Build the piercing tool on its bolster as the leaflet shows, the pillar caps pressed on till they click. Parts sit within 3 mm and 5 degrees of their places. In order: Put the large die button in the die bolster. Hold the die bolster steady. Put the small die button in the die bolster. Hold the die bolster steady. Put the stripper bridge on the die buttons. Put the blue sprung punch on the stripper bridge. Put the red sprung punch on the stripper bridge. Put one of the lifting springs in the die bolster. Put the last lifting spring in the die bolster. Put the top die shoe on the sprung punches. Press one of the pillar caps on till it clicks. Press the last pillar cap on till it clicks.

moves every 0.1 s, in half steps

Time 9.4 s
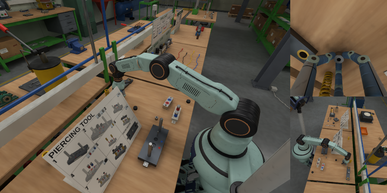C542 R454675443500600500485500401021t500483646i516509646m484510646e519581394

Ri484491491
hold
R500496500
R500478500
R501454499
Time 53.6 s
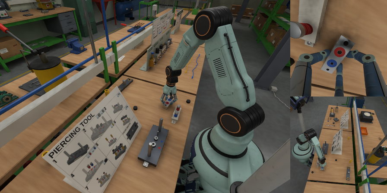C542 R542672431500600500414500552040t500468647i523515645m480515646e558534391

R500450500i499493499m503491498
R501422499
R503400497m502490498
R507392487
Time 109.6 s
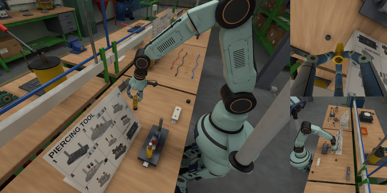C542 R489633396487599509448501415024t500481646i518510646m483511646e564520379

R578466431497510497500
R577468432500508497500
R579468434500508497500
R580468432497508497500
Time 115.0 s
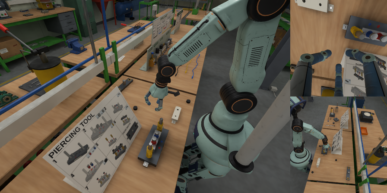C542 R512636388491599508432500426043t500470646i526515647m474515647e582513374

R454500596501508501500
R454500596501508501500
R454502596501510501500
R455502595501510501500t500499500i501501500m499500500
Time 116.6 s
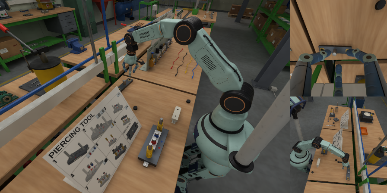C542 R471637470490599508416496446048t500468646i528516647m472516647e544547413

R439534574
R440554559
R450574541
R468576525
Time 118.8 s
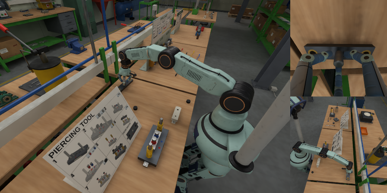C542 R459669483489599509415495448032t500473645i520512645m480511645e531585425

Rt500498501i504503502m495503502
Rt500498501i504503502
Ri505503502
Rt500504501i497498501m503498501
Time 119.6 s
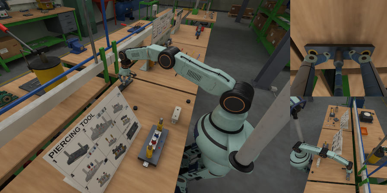C542 R459669483489599509415495448027t500478647i518511647m481511647e531585425

Rt500506500i495497500m505497500
Rt500506500i499499500m501500500
Rt500507497i490494495m510494495
Rt500519489i475486483m525485484
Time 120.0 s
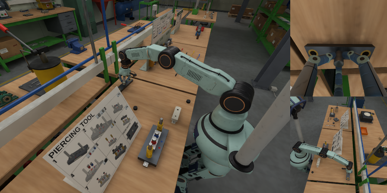C542 R459669483489599509415495448020t500483647i516509647m483510647e531585425

Rt500529480i464479469m536479470
Rt500531479i462478466m538478466
Rt500530479
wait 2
R499494499
R499492499
R499490499
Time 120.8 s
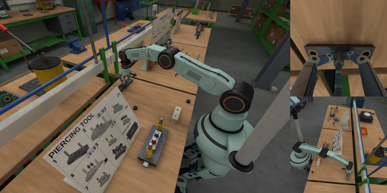C542 R459670483490599508415495448018t500484646i515509646m484509646e531585425

R499488499
R500486500
R500482500
R501480501
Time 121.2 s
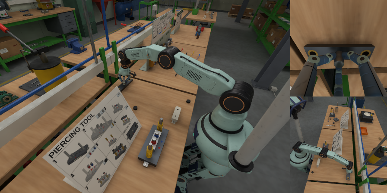C542 R458669483490599508415495448018t500485646i515509646m484509646e531585425

R503478500
R501472499
R501456499
R503446497
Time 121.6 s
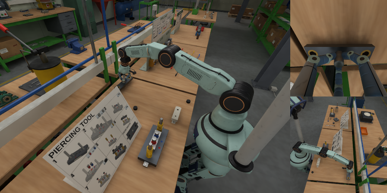C542 R458663483489599509415495448018t500484646i515509646m485509646e532583425

R506442497
R507442496
R510442493
R515442487
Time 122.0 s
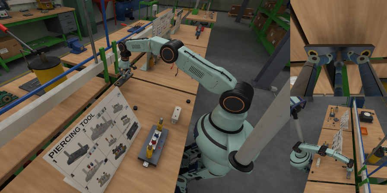C542 R460653482489599509415495448018t500484646i515509646m485509646e533575424

R521442484
R528442479
R534442472t500529480m538479467
R545442460
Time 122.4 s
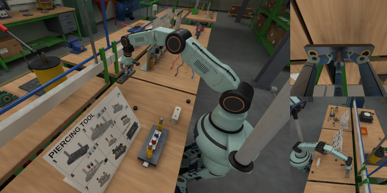C542 R466642477489599509415495448018t500484646i515509646m485509646e538561420

R555442450
R559446437
R558452423
R552462412500498500500
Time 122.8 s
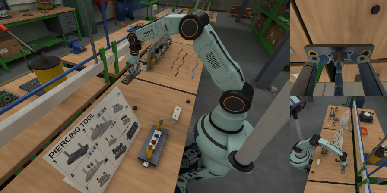C542 R478633462489599509415495448018t500484646i515509646m485509646e548540409

R545472405
R538482401499498499500
R535486398
R532486399499496499500
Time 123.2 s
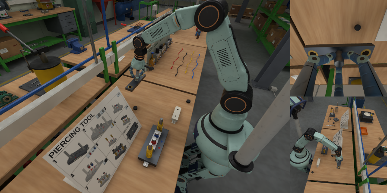C542 R486631441489599509416495447018t500484646i515509646m485509646e557528397

R531486397
R531488397
R532488399499498499500
R532488399
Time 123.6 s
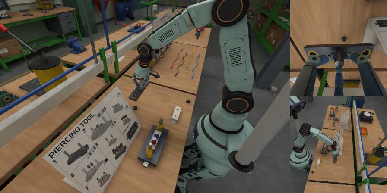C542 R493631418489599509417496445018t500484646i515508646m485510646e566520386

R532488399499498499500
R532488399499498499500
R532488399499496501500
R532488399
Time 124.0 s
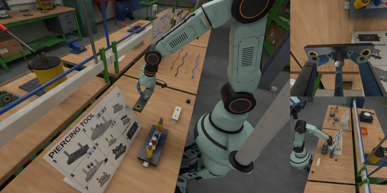C542 R500630396488599509418495443018t500484646i515508646m485510646e575515377

R532488399499498499500i461480466
R532488399499498499500
R531488397
R532488399497498500500
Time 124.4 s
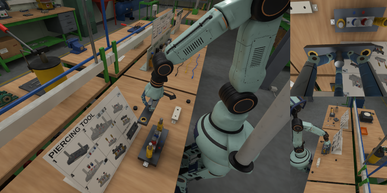C542 R507629374488599509418496443018t500485646i515509646m485510646e582513373

R532490401
R530490407499498499500
R524490419499496499500
R519492433
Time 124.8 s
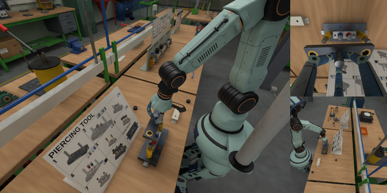C542 R514629355488599509419496441018t500485646i515509646m485510646e586512370

R517498447
R510506469
R502510486
R498506496
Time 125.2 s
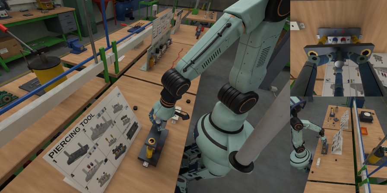C542 R515632349489599508420496441018t500485646i515509646m485510646e584512369

R500498500
hold
hold
hold
R499494501497502500500
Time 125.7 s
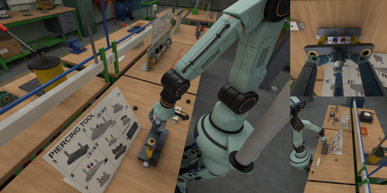C542 R515632349489599508420496441018t500485646i515509646m485510646e583513368

R499496504496504499500
R500496506496504499500
R500496503496504499500
R501496501
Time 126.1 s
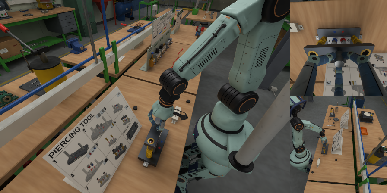C542 R515633350490599505418495444018t500485646i515509646m485510646e582513369

R501496501
R503496500
R501498499
R500502500
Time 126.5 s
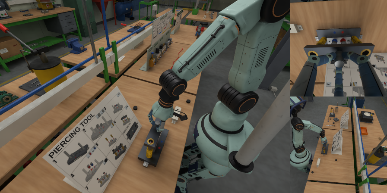C542 R515635350490599505417495444018t500485646i515509646m485510646e581513368

R501506501
R501512501
R503518500
R501522499
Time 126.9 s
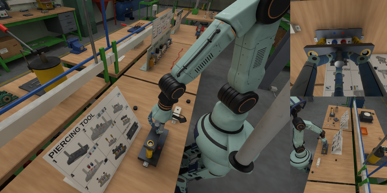C542 R515639350490599505418495444018t500485646i515509646m485510646e578514367

R501520499
R500514500t501529481i460481465
R501508501
R503500500
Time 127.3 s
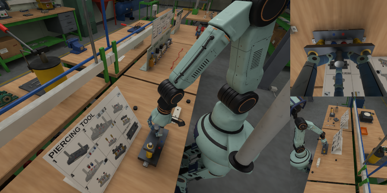C542 R515644350490599505418495444018t500485646i515509646m485510646e574515366

hold
hold
R500502500t501522487i468484476m530482477
Rt500508496i488494494m512493494
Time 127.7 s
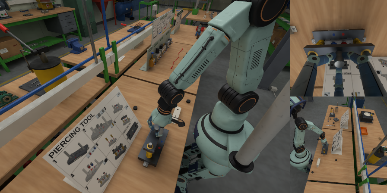C542 R515645350490599505418494444018t500484646i515509646m485510646e574515366

Rt500499500i501500500m499500500
Rt500497500i502502500m498502500
Rt500496500i503503500m496502500
Rt500490500i508505500m492504500
hold
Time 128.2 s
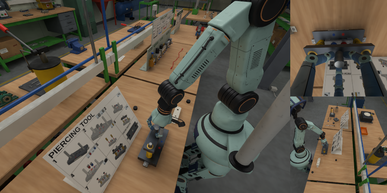C542 R515645350490599505418494444030t500478646i520512647m480512647e574515366

Ri505502500
Ri501500500m499500500
hold
R500496500
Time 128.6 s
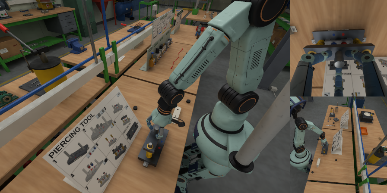C542 R515645350490599505418494444040t500472646i524514647m476514647e574515366

R500478500
R502456504
R508434518
R515424536t500499500i501500500m499501500
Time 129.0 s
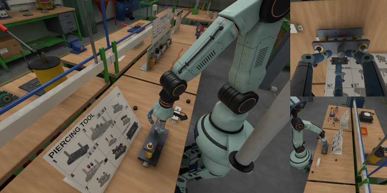C542 R516634353490599505418494444040t500472646i524514647m476514647e581513369

R526440563499500499500
R535468585498498496500i501501500
R540488595500498494500i501501500m499500500
R541498596t500499501i501501500m499500500
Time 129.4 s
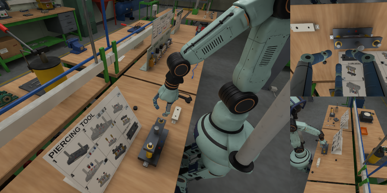C542 R524627371492600502418495443042t500471646i525515647m475515647e596511372

R543500598500500497500
R545500595498500496500t500498500i501501500m499501500
R552502593500500494500m499501500
R558502590501498496500i501501500m498501500
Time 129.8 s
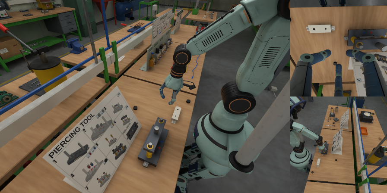C542 R534627391494600500418495443045t500469647i526515647m474515647e602510370

R565502586501498496500
R570500580501500496500t500499500i501500500
R577502575500500494500i501500500
R581502571500498494500t500499500i502500500m499501500
